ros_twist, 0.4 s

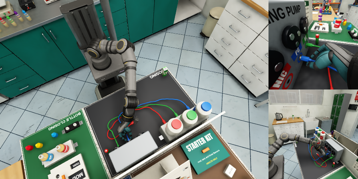R 665 -46 50, 68 8 -73, -7 -98 -17, 10, tips 13 24 105, 13 56 106, 6 38 53. Base. Camera 814 -18 899, -43 14 -89, 43 90 -6

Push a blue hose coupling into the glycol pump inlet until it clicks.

twist: {linear: {x: -0.001, y: 0.000, z: -0.001}, angular: {x: 0.00, y: 0.00, z: -0.01}}
gripper: {position: 0.011}
thumb: {thumb_x: -0.003, thumb_y: 0.000, thumb_z: 0.000}
index: {index_x: 0.000, index_y: 0.000, index_z: 0.000}
middle: {middle_x: 0.000, middle_y: -0.002, middle_z: 0.012}
cmd_vel: {linear: {x: 0.000, y: 0.000}, angular: {z: 0.000}}
